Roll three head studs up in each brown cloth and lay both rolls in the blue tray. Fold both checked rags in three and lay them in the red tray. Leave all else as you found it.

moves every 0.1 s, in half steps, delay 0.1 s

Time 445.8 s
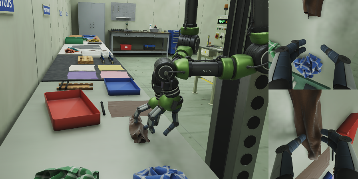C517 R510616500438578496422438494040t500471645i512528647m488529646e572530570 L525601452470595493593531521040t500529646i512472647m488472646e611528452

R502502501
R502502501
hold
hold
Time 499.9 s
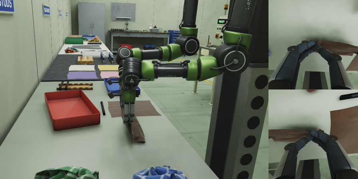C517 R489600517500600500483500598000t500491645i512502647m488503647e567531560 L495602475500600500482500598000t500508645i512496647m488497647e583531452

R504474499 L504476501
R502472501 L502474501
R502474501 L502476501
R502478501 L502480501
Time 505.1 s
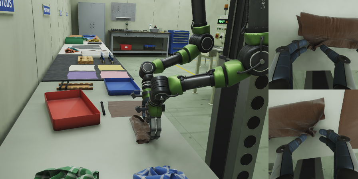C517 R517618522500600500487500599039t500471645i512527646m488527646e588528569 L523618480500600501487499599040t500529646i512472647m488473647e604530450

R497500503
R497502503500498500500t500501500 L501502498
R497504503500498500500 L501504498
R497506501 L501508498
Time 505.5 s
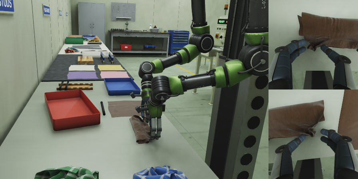C517 R517618522500600500486500599040t500470645i512528646m488528647e588528569 L523618480499600500486500599040t500529646i512472647m488472647e604530450

R497508501 L501508498
R497510501 L503510499
R499508504 L503508499
R503506505 L507506498
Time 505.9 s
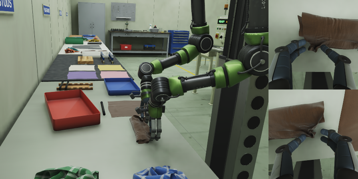C517 R516620522500600500486500599039t500471645i512528646m488528647e587528568 L523620479499600500486500599040t500529646i512472647m488472647e604530450

R511504506 L513504500
R519502506 L521502501
R527502507 L527500501
R531500508 L533500502
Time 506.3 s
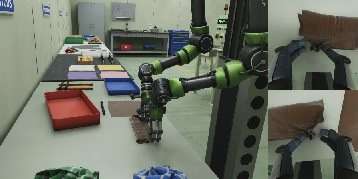C517 R517620523500600500486500599039t500471645i512528646m488528647e588528568 L524620479499600500486500599040t500529646i512472647m488472647e605530450

R533500509 L535500501
R533500509 L535500503
R533500509 L533500502
R531500508 L533500502
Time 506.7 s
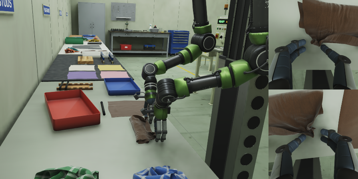C517 R522621524500600500486500599039t500471645i512528646m488528647e591527570 L529620479499600500486500599040t500529646i512472647m488472647e609529449

R533500509 L533500502
R531500508 L532500504
R531500508 L535500503
R528500509 L528500503
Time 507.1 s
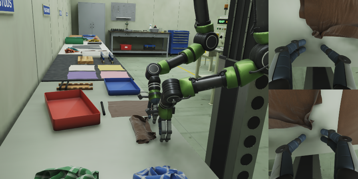C517 R526621526500600500486500599039t500471645i512528646m488528647e595525572 L534621480499600500486500599040t500529646i512472647m488472647e613528447

R523498508 L525500502
hold
R508500503
hold
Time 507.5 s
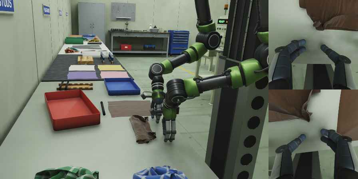C517 R531621527500600500486500599039t500471645i512528646m488528647e598524573 L538621480499600500486500599040t500529646i512472647m488472647e616527446

L502500501
hold
hold
R496496499 L495496503501498498500
R491494497500498500500 L490492505
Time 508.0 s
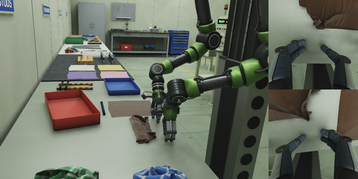C517 R531621527500600500486500599039t500471645i512528646m488528647e598524573 L538621480499600500486500599040t500529646i512472647m488472647e616527446

R481490494500496500500 L481488506501496498500
R475488492500494500500 L474486508500496500500
R472490491 L470488507498494499500
R472492491500496500500 L469492505
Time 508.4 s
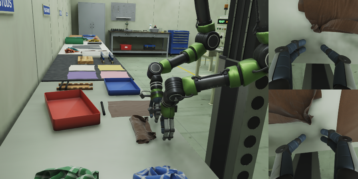C517 R528619526500600500484500599039t500471645i512528646m488528647e597525572 L535619481500600501484499599040t500529646i512472647m488472647e615527446

R471496492 L470496501
R471498492 L471498499500498500500
R471500492 L469498498
R471500492 L471500499
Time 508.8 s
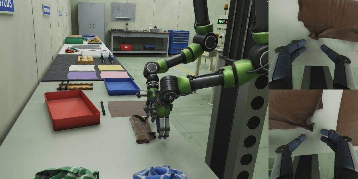C517 R523619525500600500482500598039t500471645i512528646m488528647e592526570 L530618481500600500482500598040t500529646i512472647m488472647e610528447

R477500494 L473500499
R482500496 L479502499
R489498496
hold
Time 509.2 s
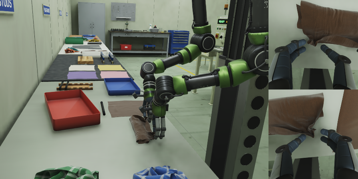C517 R519619524500600500482500598039t500471645i512528646m488528647e590527569 L526619481500600500482500598040t500529646i512472647m488472647e607529448

hold
hold
R502500501t500504500i500497500m500496500 Lt500496500i500504500m500505500
Rt500505500i500496500m500495500 Lt500495500i500505500
Ri500496500m500495500 Lt500495500i500505500m500505500
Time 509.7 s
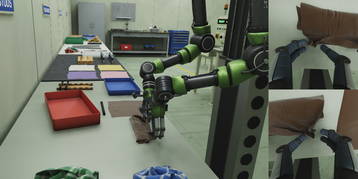C517 R519619524500600500482500598034t500474645i512526646m488525647e589527569 L526619481500600500482500598034t500526646i512475647m488475647e607529448

Rt500505500i500496500m500495500 Lt500495500i500505500m500505500
Rt500505500i500496500m500495500 Lt500495500i500505500m500505500
Ri500496500m500495500 Lt500495500i500505500m500505500
Rt500505500i500496500m500495500 Lt500495500i500505500m500506500
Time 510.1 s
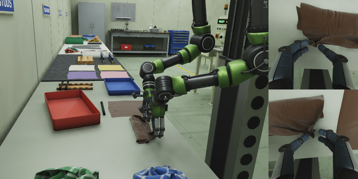C517 R519619524500600500482500598025t500479645i512522646m488520647e589527569 L526619481500600500482500598024t500521646i512480647m488480647e607529448

Rt500504500i500496500m500495500 Lt500495500i500505500m500506500
Rt500504500i500496500m500495500 Lt500495500i500505500m500506500
Rt500505500i500496500m500495500 Lt500495500i500505500m500506500
Ri500496500m500495500 Lt500495500i500505500m500506500
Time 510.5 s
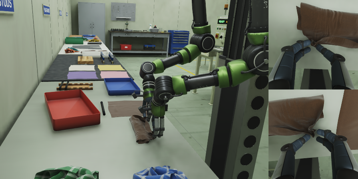C517 R519619524500600500482500598013t500485645i512517646m488513647e589527569 L526619481500600500482500598010t500514646i512486647m488488647e607529448

Rt500505500i500496500m500495500 Lt500495500i500505500m500506500
Rt500505500i500496500m500495500 Lt500495500i500505500m500506500
Rt500505500i500496500m500495500 Lt500495500i500505500m500506500
Rt500505500i500496500m500495500 Lt500495500i500506500m500506500
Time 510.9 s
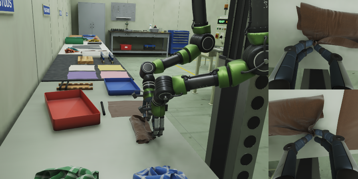C517 R519619524500600500482500598002t500491645i512512646m488508647e589527569 L526619481500600500482500598000t500509646i512492647m488495647e607529448

Rt500505500i500496500m500495500 Lt500495500i500506500m500505500
Rt500505500i500496500m500495500 Lt500494499i500506499m500504499
Rt500505500i500496500m500495500 Lt500494498i500505498m500505498
Ri500496500 Lt500486493i500512494m500512494
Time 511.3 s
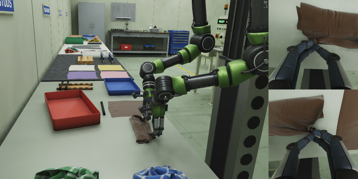C517 R519619524500600500482500598000t500495646i512509646m488504647e589527569 L526619481500600500482500598000t500507647i512494648m488497648e607529448

Ri500495500 Lt500478488i500519491m500518491
Rt500504499i500494500 Lt500476486i500520490m500518490
Ri500493499 Lt500477486i500520489
Rt500507497i500495498m500494497
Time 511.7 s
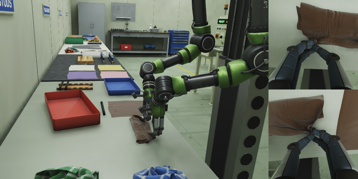C517 R519619524500600500482500598000t500495647i512507648m488503648e589527569 L526619481500600500482500598000t500505646i512494648m488501646e607529448

Rt500516492i500488494m500488494
Rt500523486i500482490m500482490
Rt500525484i500480489m500481489
Rt500524486m500482490
Rt500523486
Ri500480490
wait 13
R506500502 L504498499
R509500503 L510500501
R518500504 L516500501
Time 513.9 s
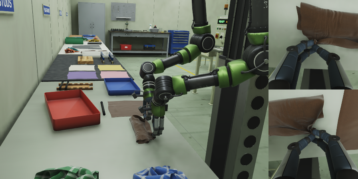C517 R519619524500600500482500598000t500497646i512507647m488500646e589527569 L526619481500600500482500598000t500504645i512493647m488501646e607529448

R522500505 L522500503
R525500506 L527500502
R527500507 L530500504
R529500508 L530500504
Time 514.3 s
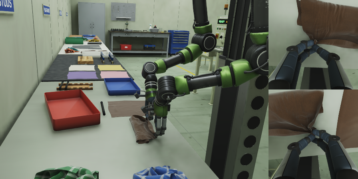C517 R522619525500600500482500598000t500497646i512507647m488500646e592527570 L529619482500600500482500598000t500504645i512493647m488501646e609529448

R529502508 L528500503
R523502506500498500500 L524500504
R520500504 L520502502
hold
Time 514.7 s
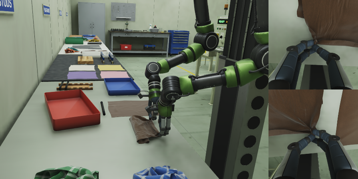C517 R526619526500600500482500598000t500497646i512507647m488500646e595525571 L533619482500600500482500598000t500504645i512493647m488501646e613528446

L508500501
hold
hold
hold
hold
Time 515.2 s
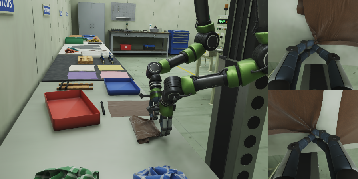C517 R527619526500600500481500598000t500497646i512507647m488500646e596525572 L535619482500600500482500598000t500504645i512493647m488501646e614527446

R504502501i500481490m500484491 L503502499t500479487i500520490
R505502504t500514491i500488493m500492494 L506502500t500487492i500513493m500507495
R507504504t500496497i500502497m500507499 L509502499t500503498i500499498m500491500
R507502504t500484500i500511499m500518501 L509502499t500514500i500489499m500486500
Rt500484501i500513500m500516501 Lt500516501i500487500m500483501
Rt500486502i500511501m500513501 Li500488500m500486501
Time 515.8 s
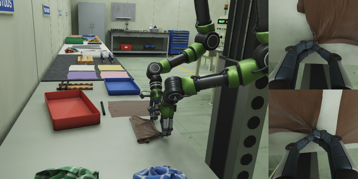C517 R528620526500600500481500598000t500492644i512509645m488506646e596525572 L536619482500600500482500598000t500509644i512491646m488495646e614527446

R502500501t500494501i500505501 L502500501t500505501i500494501
Lt500501500i500498500
Rm500501500
hold
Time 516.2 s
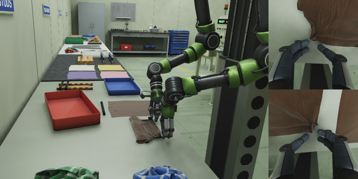C517 R528620527500600500481500598022t500480646i512520647m488519647e597525572 L536619482500600500482500598022t500520646i512480647m488481647e615527445

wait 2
R508494503501500498500 L508496501
R516490503 L516492503
R520484504 L520484504
R518480504498500499500 L515478505502500501500
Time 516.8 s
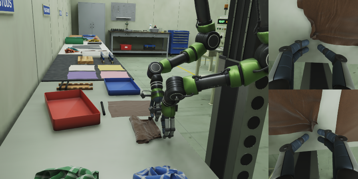C517 R530619527501600500482500598023t500480646i512520647m488519647e597524572 L537619482500600500482500598022t500520645i512481646m488481647e616527445

R505472497490502499500 L503470505510500501500
R492464491478502495500 L489466507522500503500
R480456483466502495500 L478458510534502507500
R472452476458500494500 L470456513541502509500
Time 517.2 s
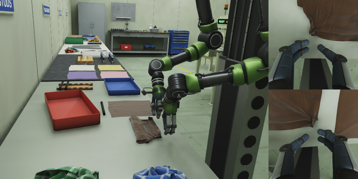C517 R531614526502600494482506598023t500479646i512520647m488519647e600523572 L538614483500600506482494598022t500520645i512481646m488481647e618526445

R464458467453498495500 L465462518547502511500
R460470462452496493500 L460472520549502510500
R454484460450496492500 L451486522550500508500
R448494460449496489500 L443494519550500508500
